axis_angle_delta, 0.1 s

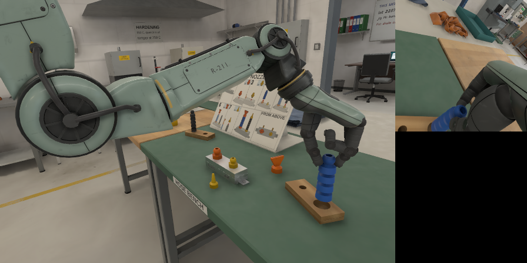R 556 -186 975, 2 -2 -100, 50 -87 3, 7, tips 20 38 148, 21 76 150, 8 53 82, -13 49 74. Camera 92 -330 1200, 60 73 -33, 75 -65 -8

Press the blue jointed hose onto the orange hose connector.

position: 0.0 0.0 0.9; rotation: 0.04 0.99 0.10 0.2; gripper: 0.0; thumb: 0.2 1.3 -0.3; index: 0.2 -1.3 -0.3; middle: 0.0 0.0 -0.2; ring: 0.0 0.0 -0.2
